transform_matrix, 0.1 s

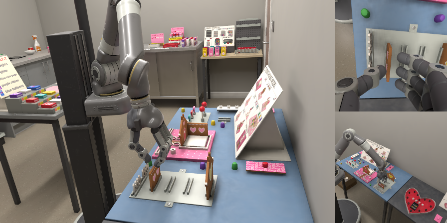R 297 -478 108, 10 -2 -99, 97 -20 10, 18, tips 0 -22 176, 30 20 178, 0 20 178, -30 20 178. Base. Camera 410 -1261 546, -6 94 -34, 100 4 -9
matrix: 0.205 0.973 0.102 0.297 0.979 -0.205 -0.017 -0.478 0.004 0.103 -0.995 0.108; gripper: 0.018; thumb: 0.000 -0.022 0.176; index: 0.030 0.020 0.178; middle: 0.000 0.020 0.178; ring: -0.030 0.020 0.178
base: 0.000 0.000 0.000

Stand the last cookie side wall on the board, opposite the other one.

matrix: 0.234 0.966 0.106 0.295 0.972 -0.232 -0.027 -0.484 -0.001 0.110 -0.994 0.099; gripper: 0.019; thumb: 0.000 -0.022 0.175; ring: -0.030 0.019 0.178
